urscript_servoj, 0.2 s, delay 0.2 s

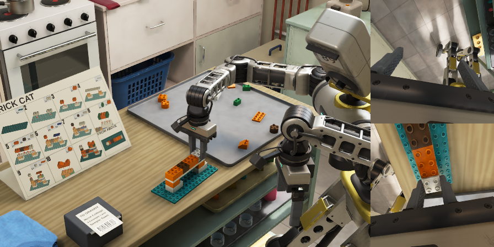R joints 86 34 -81 95 -93 97 15, 464 -137 73, -1 -1 -100, 72 -70 0, 30. L joints 5 121 18 106 127 -101 23, 319 377 283, 0 0 -100, 0 -100 0, 110. Torso joints 310. Base. Camera 631 1316 1081, -7 -85 -52, -100 9 0
servoj([1.5004, 0.6019, -1.4171, 1.6629, -1.6158, 1.6975, 0.2532]) # right
rq_move(185) # right
servoj([0.0865, 2.1118, 0.3188, 1.8483, 2.2155, -1.7677, 0.4093]) # left
rq_move(0) # left
set_torso([0.310])
set_base([0.000, 0.000, 0.0000])

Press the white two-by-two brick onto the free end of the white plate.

servoj([1.4815, 0.6006, -1.4273, 1.6574, -1.6327, 1.6786, 0.2478]) # right
rq_move(254) # right
servoj([0.0795, 2.1152, 0.3210, 1.8445, 2.2164, -1.7653, 0.4074]) # left
set_base([0.000, 0.000, 0.0003])
